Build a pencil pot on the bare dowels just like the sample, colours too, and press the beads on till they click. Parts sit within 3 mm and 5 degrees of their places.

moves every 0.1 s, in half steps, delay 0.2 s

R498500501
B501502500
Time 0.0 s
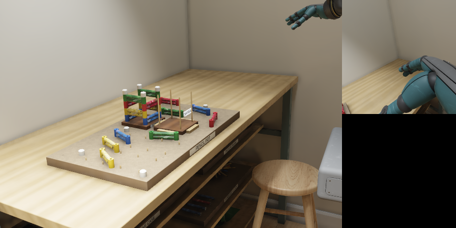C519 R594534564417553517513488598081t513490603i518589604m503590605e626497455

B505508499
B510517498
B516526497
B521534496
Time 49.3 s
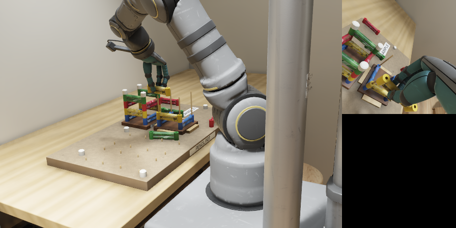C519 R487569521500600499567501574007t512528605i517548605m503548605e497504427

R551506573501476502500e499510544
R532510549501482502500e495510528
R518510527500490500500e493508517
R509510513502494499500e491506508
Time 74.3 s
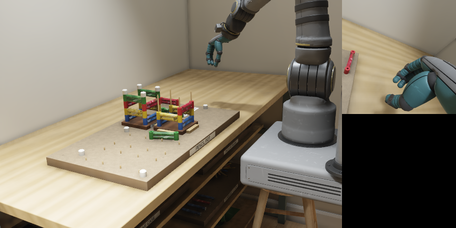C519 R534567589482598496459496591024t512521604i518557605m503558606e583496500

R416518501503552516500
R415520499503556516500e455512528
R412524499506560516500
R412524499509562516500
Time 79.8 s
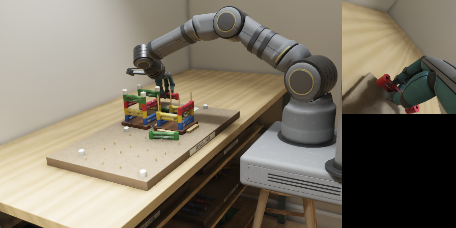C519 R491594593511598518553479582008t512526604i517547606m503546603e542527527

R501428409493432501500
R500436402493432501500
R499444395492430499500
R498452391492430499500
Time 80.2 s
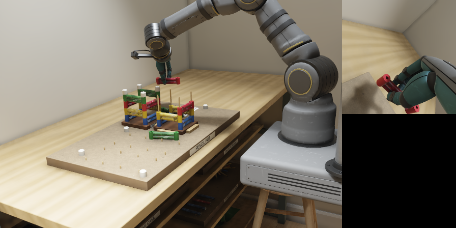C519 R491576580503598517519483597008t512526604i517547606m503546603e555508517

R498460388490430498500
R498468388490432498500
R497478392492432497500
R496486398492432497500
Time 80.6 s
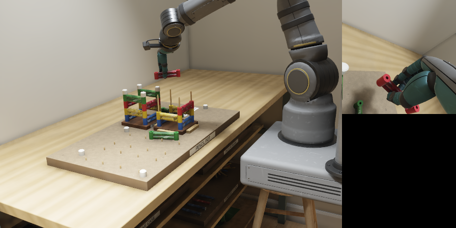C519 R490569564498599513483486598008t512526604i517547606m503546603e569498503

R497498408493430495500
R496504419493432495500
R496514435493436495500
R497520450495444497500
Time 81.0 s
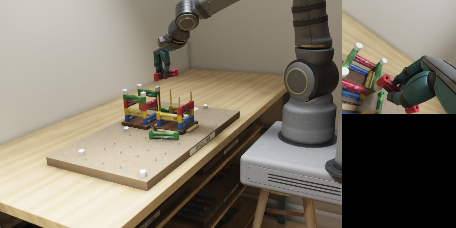C519 R490565543496600507441492581008t512526604i517547606m503546603e578495491

R497524469496458498500
R497524481497474497500
R498522491
R499518496499494498500
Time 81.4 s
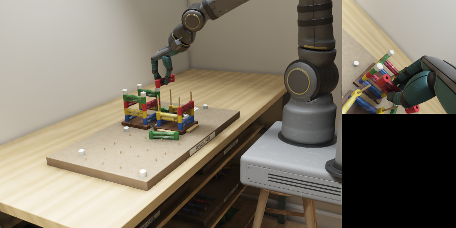C519 R489568533496600503418495556008t512526604i517547606m503546603e581495487

hold
R501504502
hold
hold
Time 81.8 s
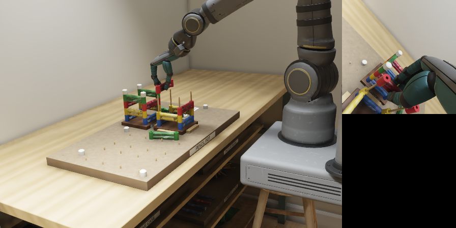C519 R489571531497600502414496551008t512526604i517547606m503546603e580495489

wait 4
R500500503
hold
hold
R497500503498498501500
R495502504497498503500
R495502507497496505500
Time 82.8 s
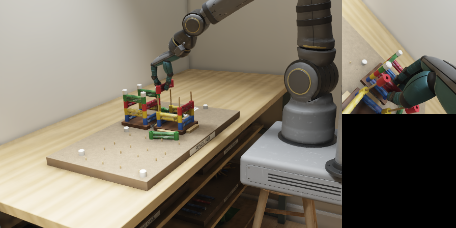C519 R489571531497600502414496551008t512526604i517547606m503546603e580495489

hold
R498500504498498504500
hold
hold
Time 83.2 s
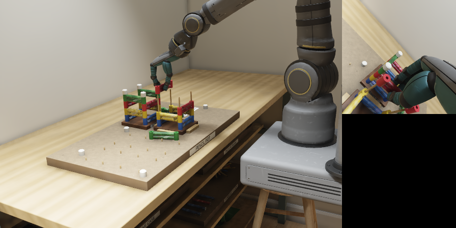C519 R489572532494600500414495550008t512526604i517547606m503546603e579495489

hold
R500500500
R500500500499500498500
R500502500
R500506500
R500506500
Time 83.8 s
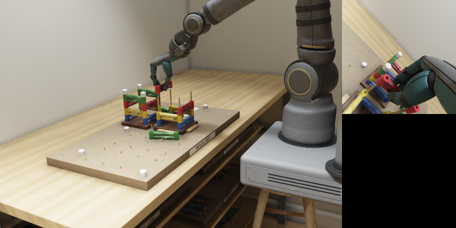C519 R488572532494600500413494550008t512526604i517547606m503546603e579495489

R500508500
R501508502
R500510503
R500508503
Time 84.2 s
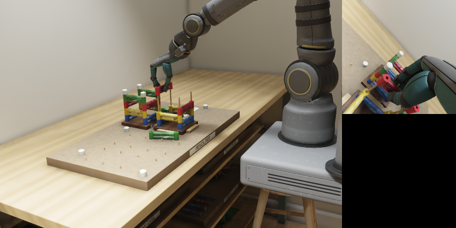C519 R488573532494600500413495550008t512526604i517547606m503546603e579495490

hold
hold
hold
R500518500
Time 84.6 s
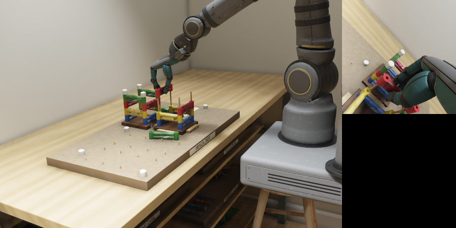C519 R488574532494600500413495550008t512526604i517547606m503546603e579495490

R500538500
R500554500
R500556503
R500546503
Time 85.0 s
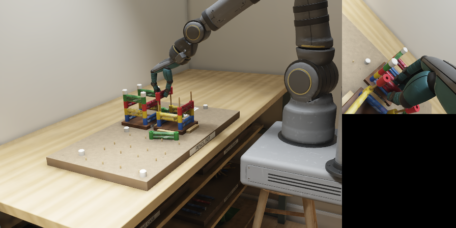C519 R488578532494600500413495550008t512526604i517547606m503546603e578495491

R500532500
R500518500
hold
hold
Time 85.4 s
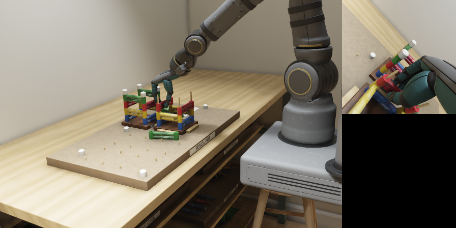C519 R488585532494600499413495550008t512526604i517547606m503546603e574496495

hold
Rt500504500m500502502
Rt500501500i500499500m500501501
Rt500499500i500501500m500500499
Rt500498500i500501500m500500499
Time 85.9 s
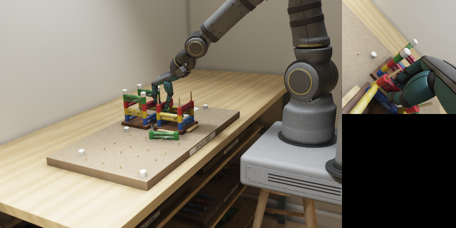C519 R488586532494600500413495550008t512526605i517547606m503547604e574496495

Rt500498500i500502500m500502500
Rt500497500i500503500m500503500
Rt500498500i500504500
Rt501501500i500505500m500503501
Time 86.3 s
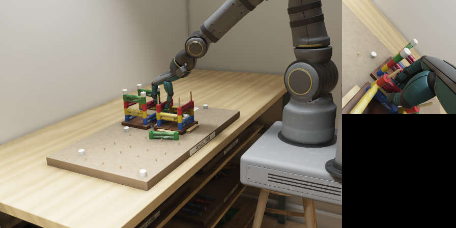C519 R488586532494600500413495550012t511524605i517548606m503548604e574496495

Rm500503502
hold
Rm500502501
hold
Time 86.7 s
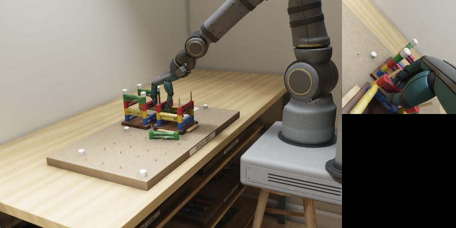C519 R488586532494600500413495550016t512524605i517553606m503552605e574496495

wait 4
R500470503
R500442500498502501500
R499420493494516508500
R500420482487532516500
R501438473484546524500
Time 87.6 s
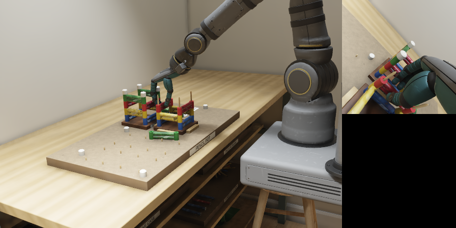C519 R488584532494600500413495550017t512524605i517554606m503553606e576495494

R502458466482556528500
R502478459484560530500e519506431
R499490453487564527500e507514417
R497500447487564525500e495522406
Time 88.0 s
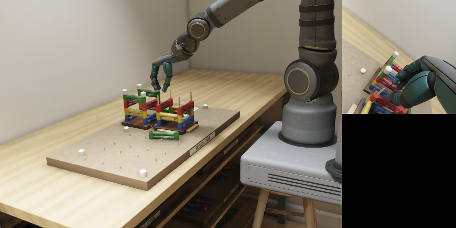C519 R488571528481598495428490569017t512524605i517554606m503553606e582495484

R495508446489568520500e483530401
R496518443486568515500e474532414
R495524446487570509500e466526439
R495530449484568506500e458524454
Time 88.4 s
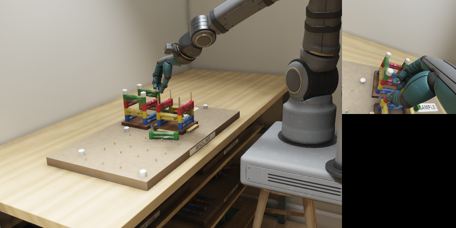C519 R487569519465594498460487591017t512524605i517554606m503553606e582498469

R496532456481566503500e452524462
R497532466483556502500e453524470
R498530476484544500500
R498526486489528499500
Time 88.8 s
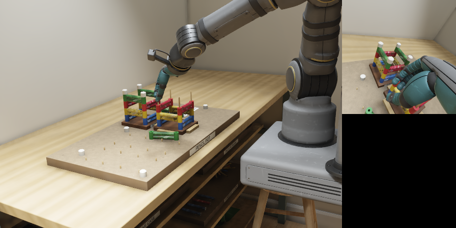C519 R487574510461592505500494600017t512524605i517554606m503553606e576503459

R500520494
R500512500497506500500
hold
hold
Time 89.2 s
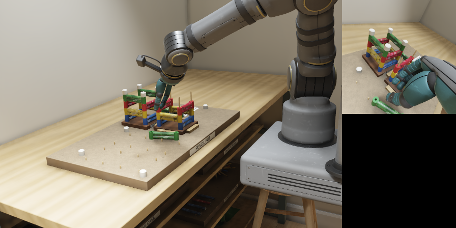C519 R486579507462592507521501598017t512524605i517554606m503553606e570506456

hold
R498508501494498490500t501499500i500502500m500502500
R497518503487498479500
R494538505481498466500
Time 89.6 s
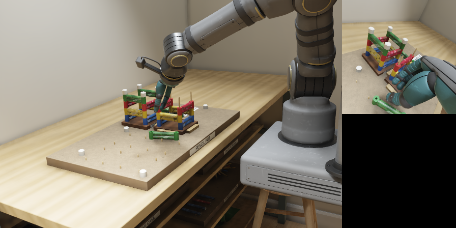C519 R486580507462592507522502598017t512524605i517554606m503553606e569506456

R494554508478498456500
R495568507476496454500
R494574505477496459500
R497566503485498473500
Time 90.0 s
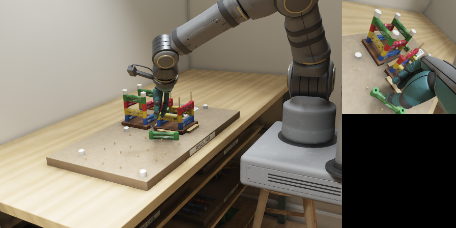C519 R486585507478598499522506597019t513524605i517556606m503555606e561506460

R500552503
R501534502
R501520502
R500510503
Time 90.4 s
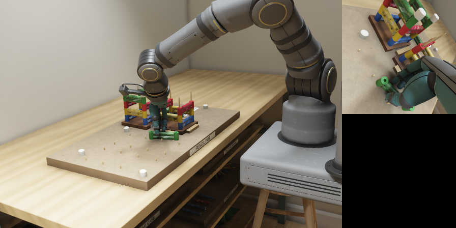C519 R486598507497599488522512597019t513523605i517556606m503555606e550512461

hold
hold
hold
Rt500507500i500495500m500495500
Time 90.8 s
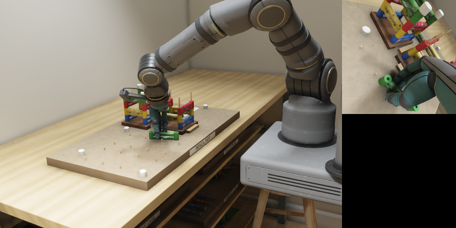C519 R486600507497599488522512597019t513523605i517556606m503555606e549513461

Ri501496500
Ri501496500m500495500
Ri500495500
Rt500503499m501497499
Rt500504499i499495499m501496499
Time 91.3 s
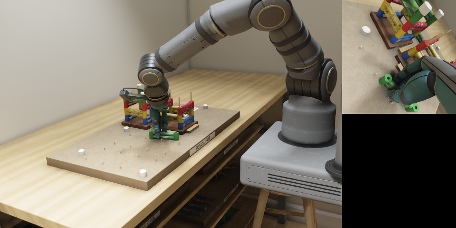C519 R486600507497599488522512597010t513529605i518552606m503551606e549513461

Rt500505498i499494498m501495498
Rt500506498m501495498
Rt499507498m500495498
Rt500510497m499496498
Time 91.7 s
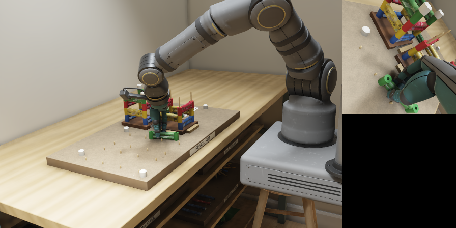C519 R486600507497599488522512597008t513528605i517549606m504548605e549513461

hold
hold
R500474503e510486512
R500448503
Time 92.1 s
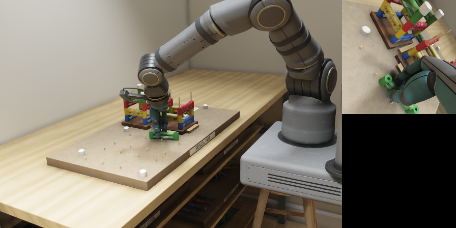C519 R486600507497599488522512597007t513529605i517549606m503548605e549513461

R501412504
R504390507
R510380523502506499500
R518384542502512499500e532468533
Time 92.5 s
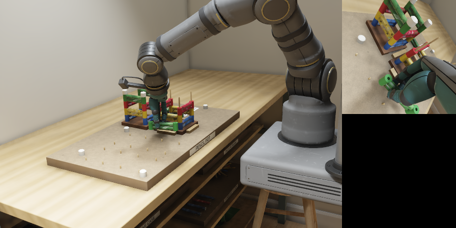C519 R486590507497599488522512597007t513529605i517549606m503548605e552510463

R529404567503520497500e521474537
R536424588503524497500e513480536
R543452605505526496500e499490530
R547474613506526498500e490496525
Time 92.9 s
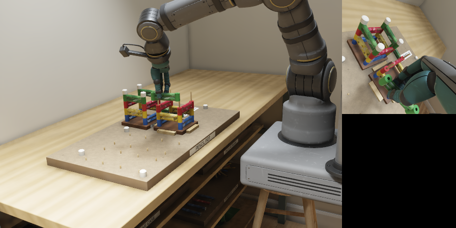C519 R489571515497599490530511595007t513529605i517549606m503548605e558504468

R544498602506526498500e480504517
R538512586506524498500e475508511
R524518558505520496500e474512507
R516518537503514497500e479510503
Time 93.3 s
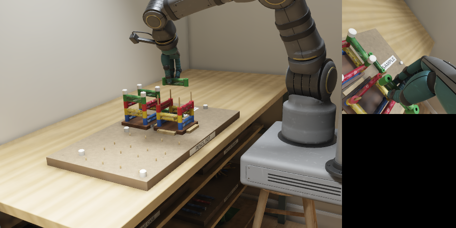C519 R497567532497600493544508589007t513529605i517549606m503548605e557503473

R509514519
R504512510
hold
hold
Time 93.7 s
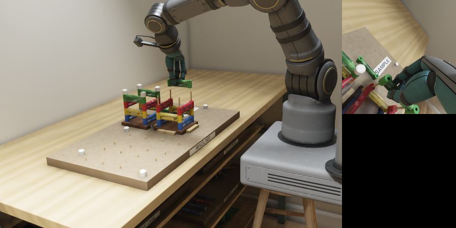C519 R500570539498600495551506586007t513529605i517549606m503548605e553505474

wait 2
R501500502501496502500
R501502502501492504500
R503502500501490504500
R503502500500492503500
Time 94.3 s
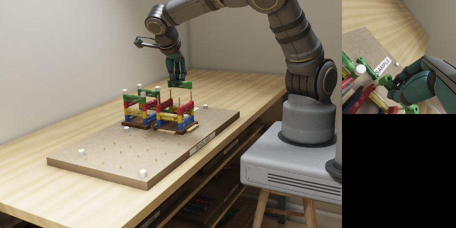C519 R500571539498600495551506586007t513529605i517549606m503548605e553505473

R501502502501494502500
R501502502500496500500
hold
R501500502500498500500
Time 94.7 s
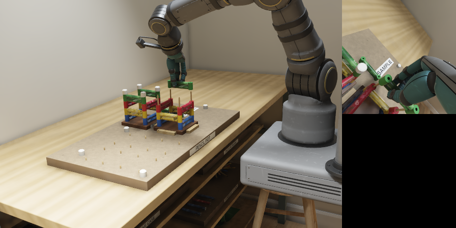C519 R500571539496600495546506588007t513529605i517549606m503548605e555503474

hold
R500498503
hold
hold
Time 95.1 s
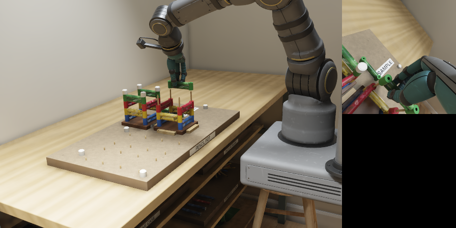C519 R500571539496600496545506589007t513529605i517549606m503548605e556503473

R500502500
R500504500
R500508500498498501500
R501508502
R501510502
